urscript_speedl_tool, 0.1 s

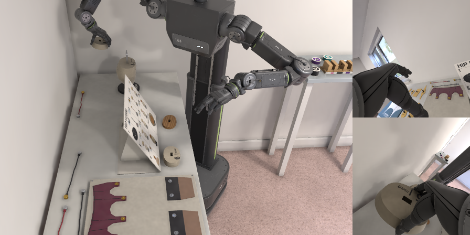R -394 840 1768, -18 97 15, 94 13 31, 81, tips 12 -6 104, 18 90 104, 3 88 106, -11 85 103, -23 83 88. L 134 762 1046, -56 79 -25, 54 57 62, 81, tips 13 10 103, 20 -89 104, 5 -89 105, -8 -33 56, -18 -33 50. Base. Camera 1124, 2 60 80, 100 -4 0

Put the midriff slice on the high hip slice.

speedl(in_tool([-0.099, 0.210, -0.058, -0.24, 0.06, 0.23]), a=5) # right
rq_move(41) # right
set_thumb([0.000, 0.000, 0.000]) # right
set_index([0.000, 0.000, 0.000]) # right
set_middle([0.000, 0.000, 0.000]) # right
set_ring([0.000, 0.000, 0.000]) # right
set_little([0.000, 0.000, 0.000]) # right
speedl(in_tool([-0.004, 0.002, -0.003, 0.00, 0.00, 0.00]), a=5) # left
rq_move(0) # left
set_thumb([0.000, 0.000, 0.000]) # left
set_index([0.000, 0.000, 0.000]) # left
set_middle([0.000, 0.000, 0.000]) # left
set_ring([0.000, 0.000, 0.000]) # left
set_little([0.000, 0.000, 0.000]) # left
set_base([0.000, 0.000, 0.00])
